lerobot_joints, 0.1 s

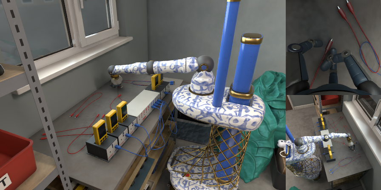R joints -10 97 -65 14 30 65 154, 767 -102 775, 22 -57 -79, -83 -53 15, 26, tips 0 -38 140, -18 -11 96, -4 2 143. Torso joints 530. Base. Camera -154 1176 1501, 42 -78 -47, -89 -46 -4
{"j1.pos": -10.0, "j2.pos": 97.1, "j3.pos": -65.3, "j4.pos": 14.2, "j5.pos": 30.0, "j6.pos": 65.2, "j7.pos": 153.8, "grip.pos": 18, "thumb_x.pos": 0.0, "thumb_y.pos": -38.5, "thumb_z.pos": 140.1, "index_x.pos": -17.7, "index_y.pos": -10.7, "index_z.pos": 95.6, "middle_x.pos": -3.6, "middle_y.pos": 2.1, "middle_z.pos": 143.3, "t1.pos": 529.6, "forward.pos": 0.0, "left.pos": 0.0, "turn_left.pos": 0.0}

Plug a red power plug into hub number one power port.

{"j1.pos": -10.0, "j2.pos": 97.2, "j3.pos": -65.4, "j4.pos": 14.3, "j5.pos": 30.0, "j6.pos": 65.3, "j7.pos": 153.8, "grip.pos": 16, "thumb_x.pos": 0.0, "thumb_y.pos": -33.5, "thumb_z.pos": 138.1, "index_x.pos": -17.8, "index_y.pos": -10.8, "index_z.pos": 95.3, "middle_x.pos": -3.6, "middle_y.pos": 2.1, "middle_z.pos": 144.5, "t1.pos": 529.4, "forward.pos": 0.1, "left.pos": 0.0, "turn_left.pos": 0.0}
